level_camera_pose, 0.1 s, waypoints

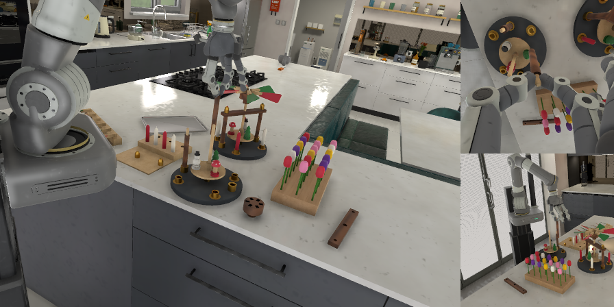R 0 259 1003, 5 100 7, 59 -9 80, 1, tips 0 -13 175, 30 96 176, 0 11 177, -30 94 176. Base. Camera 569, 6 43 90, 99 -14 0
R500565501505600507559491580001t500500500i500500500m500500500r500500500 B500500500

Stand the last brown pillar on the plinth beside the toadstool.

R511572486505600507557491581001t500526485m500459473
